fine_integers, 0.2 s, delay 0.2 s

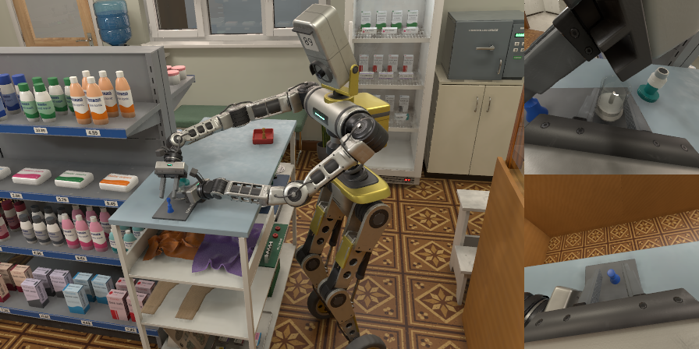R 669 -97 954, 34 65 -68, 88 -47 0, 36. L 616 -179 911, 60 -74 -30, -77 -63 1, 43. Base. Camera 759 1317 1751, -27 -84 -47, -94 33 -5
66904,-9744,95433,-21898,-13161,-9517,3597,61614,-17864,91087,19852,-9352,14456,4270,0,0,0

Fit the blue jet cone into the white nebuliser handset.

67091,-9359,94722,-21910,-13157,-9527,3597,61600,-17875,91095,19858,-9357,14449,3315,-12,-2,3
